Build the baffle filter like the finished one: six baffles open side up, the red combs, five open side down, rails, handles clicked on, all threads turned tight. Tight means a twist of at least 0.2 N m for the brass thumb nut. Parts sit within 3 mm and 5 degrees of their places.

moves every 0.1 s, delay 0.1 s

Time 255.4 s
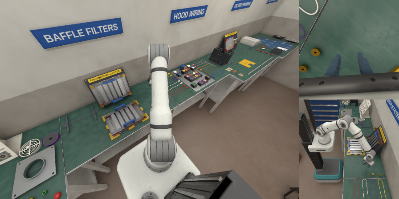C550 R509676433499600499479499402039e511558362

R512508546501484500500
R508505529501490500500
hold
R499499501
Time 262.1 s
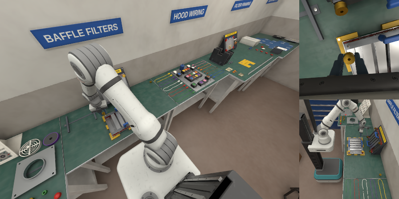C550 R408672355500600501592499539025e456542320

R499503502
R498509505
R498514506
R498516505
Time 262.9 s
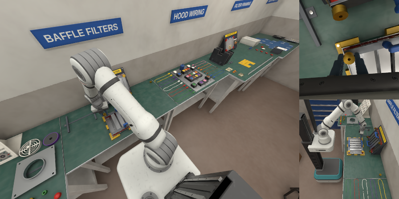C550 R408679358500600501592499539025e452547323

hold
R500501499
R500503499
R500505499
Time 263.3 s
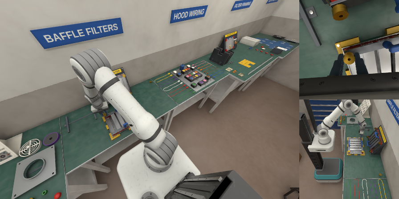C550 R408679358500600501592499539025e452547323

R500506500
R501505500
R501504500500500500506
R500503500
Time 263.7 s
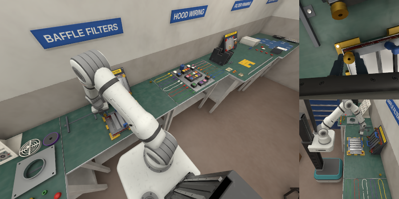C550 R407681358500600501592499539025e451548324

hold
hold
R500500500
hold
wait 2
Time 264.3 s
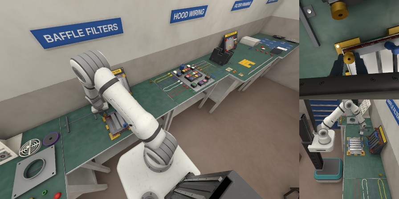C550 R408681358500600501592499539025e451548324

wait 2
R500500500500523500500
R500500500500546500500
R500500500500557500500
R501500500500557500500
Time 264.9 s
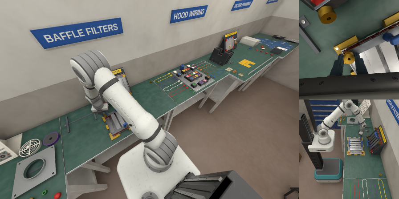C550 R408681357500600501598500518025e451548324

R501500500500557500500
R501500500501558500500
R501500500501558500500
R501500500500557500500
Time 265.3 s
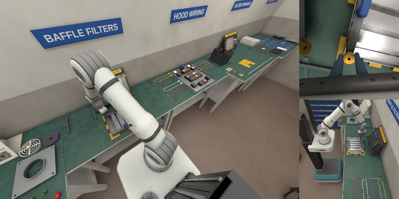C550 R407681358500600501572500431025e451548324

R501500500500557500500
R502500499500558500500
R502500499500558500500
R502500499500558499500
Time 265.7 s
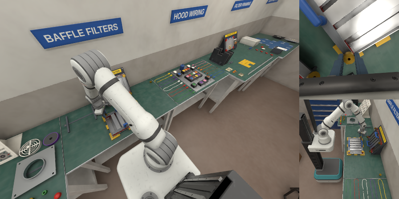C550 R407681358500600501497501400025e451548324

R502500499500557499500
R501500499500557499500
R501500499500558499500
R501500498500558499500
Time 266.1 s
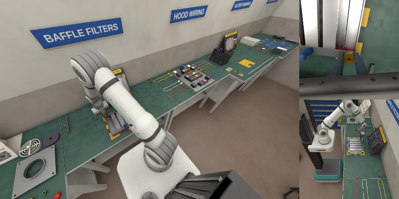C550 R407681358500600501424500435025e451548324

R501500498500557500500
R501500498501557500500
R501500498500558499500
R500500498500558500500
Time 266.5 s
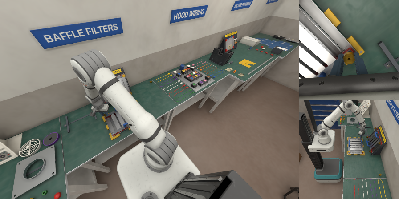C550 R408682358500600501401500513025e451548324

R500500499500557500500
R500499499500557500500
R500499499500557500500
R500499499500558500500
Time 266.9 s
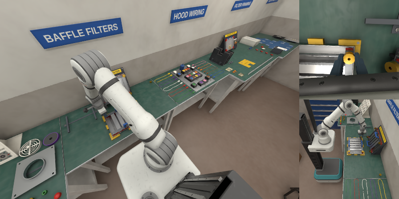C550 R408682358500600501443500582025e451548324

R500499499501558500500
R500499500501554500500
R500499500500535500500
R500499500500514500500
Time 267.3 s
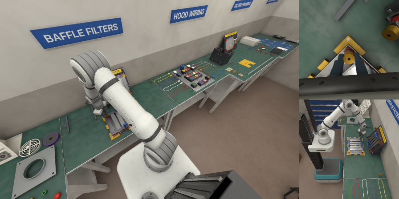C550 R408682357500600501522499598025e451548324

hold
hold
R500499500500477500510
R500499500500454500509
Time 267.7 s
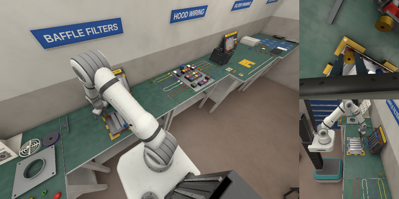C550 R408682357500600500534500594025e451548324

R500499500500443500500
R500500499500443500500
R500500499500443500500
R500500500499442500500
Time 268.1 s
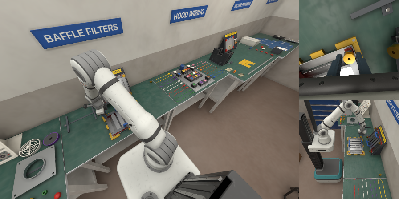C550 R408681357500600501462499592034e451548324

R500500500499442500500
R501500500500443500500
R501500500500443500500
R500499500500442500500
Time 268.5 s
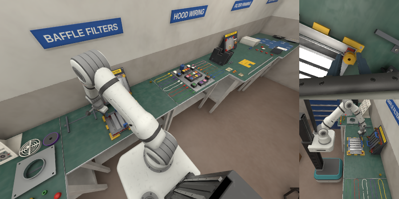C550 R408682357500600501406500533034e451548324

R500500500500442500500
R500500500500443500500
R500500500499443499500
R500500500499443499500
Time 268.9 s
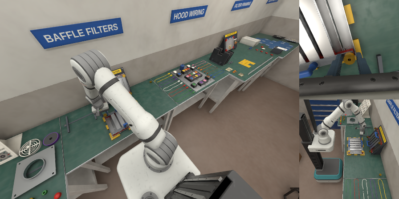C550 R408682357500600501412500452034e451548324

R500500500500443500500
R500499500500442501500
R500499500500442500500
R500500500500443500500
